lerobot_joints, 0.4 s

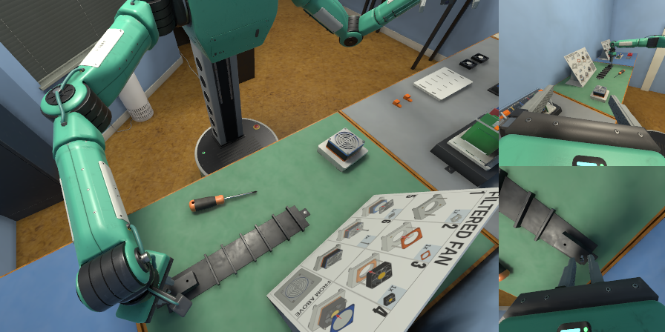R joints 82 47 -83 47 -95 87 -46, 726 -549 65, 0 1 -100, 72 -70 -1, 24. L joints 23 46 29 99 -70 90 -54, 542 465 325, 52 -83 -18, -85 -48 -23, 110. Torso joints 617. Base. Camera 884 -405 630, -49 27 -83, 53 85 -4
{"right_j1.pos": 81.6, "right_j2.pos": 47.2, "right_j3.pos": -82.6, "right_j4.pos": 47.4, "right_j5.pos": -94.6, "right_j6.pos": 87.0, "right_j7.pos": -46.0, "right_grip.pos": 22, "left_j1.pos": 23.2, "left_j2.pos": 46.1, "left_j3.pos": 28.6, "left_j4.pos": 99.3, "left_j5.pos": -69.8, "left_j6.pos": 89.6, "left_j7.pos": -53.5, "left_grip.pos": 100, "t1.pos": 616.7, "forward.pos": 0.0, "left.pos": 0.0, "turn_left.pos": 0.0}

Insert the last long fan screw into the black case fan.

{"right_j1.pos": 81.1, "right_j2.pos": 47.1, "right_j3.pos": -82.6, "right_j4.pos": 47.0, "right_j5.pos": -94.6, "right_j6.pos": 86.5, "right_j7.pos": -46.2, "right_grip.pos": 22, "left_j1.pos": 23.2, "left_j2.pos": 46.1, "left_j3.pos": 28.6, "left_j4.pos": 99.3, "left_j5.pos": -69.8, "left_j6.pos": 89.6, "left_j7.pos": -53.5, "left_grip.pos": 100, "t1.pos": 616.7, "forward.pos": 0.0, "left.pos": 0.1, "turn_left.pos": 0.0}
